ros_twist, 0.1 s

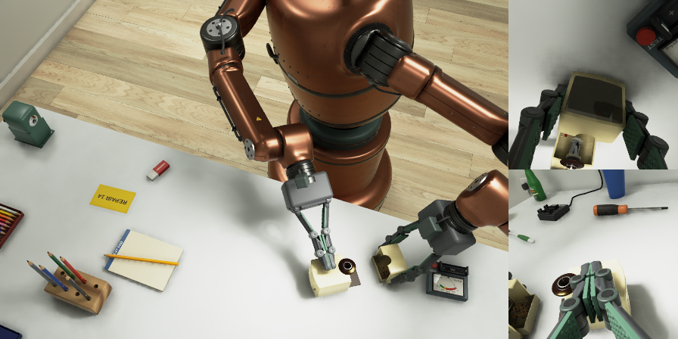R 431 597 80, 13 92 -37, 99 -14 0, 0. L 288 645 37, 47 -10 -88, 21 98 1, 63. Camera 699 876 993, -20 -51 -84, -91 41 -2

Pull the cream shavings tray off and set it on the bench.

right_twist: {linear: {x: -0.004, y: 0.003, z: 0.050}, angular: {x: 0.00, y: 0.00, z: 0.00}}
right_gripper: {position: 0.000}
left_twist: {linear: {x: 0.003, y: 0.005, z: -0.001}, angular: {x: 0.00, y: 0.00, z: 0.00}}
left_gripper: {position: 0.097}
